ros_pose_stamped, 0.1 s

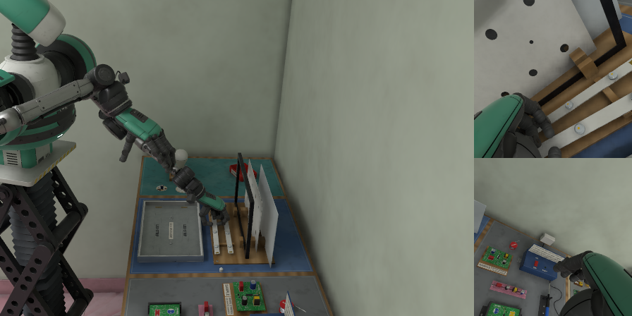R 424 -221 471, 0 0 -100, 100 0 0, 96, tips 15 -12 123, 21 106 124, 4 106 125, -13 107 122, -28 104 102. L 520 224 19, 5 1 -100, -95 -30 -5, 4, tips 17 -32 106, 19 -59 107, 6 -43 67, -10 -41 60, -21 -40 55. Base. Camera 779 -1264 1015, -12 89 -43, 98 17 7
right_pose: {position: {x: 0.4238, y: -0.2211, z: 0.4710}, orientation: {x: -0.707, y: -0.707, z: 0.001, w: 0.000}}
right_gripper: {position: 0.0960}
right_thumb: {thumb_x: 0.0150, thumb_y: -0.0120, thumb_z: 0.1231}
right_index: {index_x: 0.0211, index_y: 0.1056, index_z: 0.1242}
right_middle: {middle_x: 0.0040, middle_y: 0.1063, middle_z: 0.1253}
right_ring: {ring_x: -0.0125, ring_y: 0.1067, ring_z: 0.1216}
right_little: {little_x: -0.0281, little_y: 0.1044, little_z: 0.1022}
left_pose: {position: {x: 0.5201, y: 0.2239, z: 0.0187}, orientation: {x: -0.808, y: 0.589, z: -0.017, w: 0.020}}
left_gripper: {position: 0.0040}
left_thumb: {thumb_x: 0.0174, thumb_y: -0.0325, thumb_z: 0.1064}
left_index: {index_x: 0.0185, index_y: -0.0595, index_z: 0.1072}
left_middle: {middle_x: 0.0063, middle_y: -0.0434, middle_z: 0.0667}
left_ring: {ring_x: -0.0098, ring_y: -0.0410, ring_z: 0.0600}
left_little: {little_x: -0.0213, little_y: -0.0400, little_z: 0.0546}
base: {forward: 0.0000, left: 0.0000, turn_left: 0.000}

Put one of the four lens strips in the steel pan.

right_pose: {position: {x: 0.4234, y: -0.2211, z: 0.4713}, orientation: {x: -0.707, y: -0.707, z: 0.001, w: 0.000}}
left_pose: {position: {x: 0.4926, y: 0.2166, z: 0.0381}, orientation: {x: -0.807, y: 0.589, z: -0.016, w: 0.020}}
left_gripper: {position: 0.0006}
left_thumb: {thumb_x: 0.0174, thumb_y: -0.0344, thumb_z: 0.1053}
left_index: {index_x: 0.0190, index_y: -0.0564, index_z: 0.1058}
left_middle: {middle_x: 0.0063, middle_y: -0.0434, middle_z: 0.0666}
left_ring: {ring_x: -0.0099, ring_y: -0.0411, ring_z: 0.0597}
left_little: {little_x: -0.0209, little_y: -0.0400, little_z: 0.0546}
base: {forward: 0.0000, left: 0.0001, turn_left: 0.000}
